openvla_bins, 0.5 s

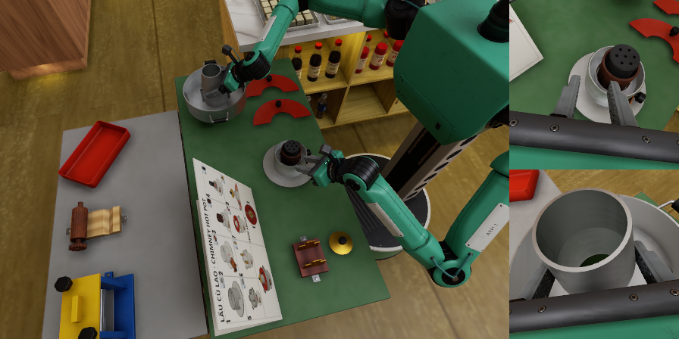R -153 -315 1123, -77 13 62, 23 -85 47, 93. L 152 -18 944, -59 -14 80, 65 -67 36, 35. Base. Camera 970, -2 -49 -87

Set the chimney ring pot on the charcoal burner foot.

190 162 67 128 121 114 191 144 196 91 124 102 73 71 128 128 128
